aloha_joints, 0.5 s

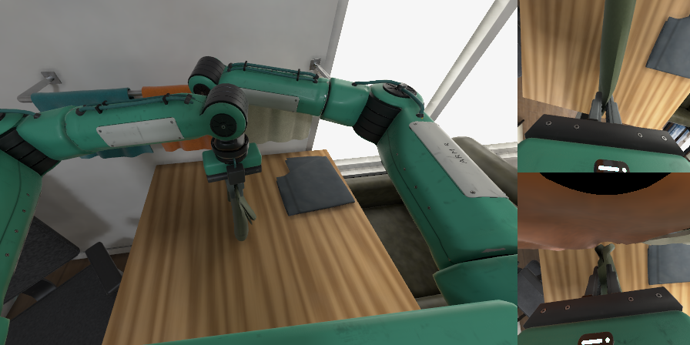R joints 94 9 -86 83 78 -89 63, 651 61 1070, 27 3 -96, 18 -98 2, 11. L joints 92 22 -81 117 95 -98 106, 440 15 1069, 0 0 -100, 18 -98 0, 8. Torso joints 653. Base. Head -6 46. Camera 137 -8 1445, 69 -7 -72, -10 -99 0
[1.604, 0.384, -1.421, 2.038, 1.666, -1.705, 1.842, 0.08, 1.638, 0.159, -1.505, 1.447, 1.363, -1.548, 1.098, 0.10, 0.653, 0.000, 0.000, 0.000, -0.100, 0.799]

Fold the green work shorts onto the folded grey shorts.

[1.605, 0.384, -1.420, 2.039, 1.667, -1.705, 1.844, 0.04, 1.638, 0.159, -1.506, 1.449, 1.362, -1.548, 1.099, 0.05, 0.654, 0.013, -0.017, -0.009, -0.100, 0.799]
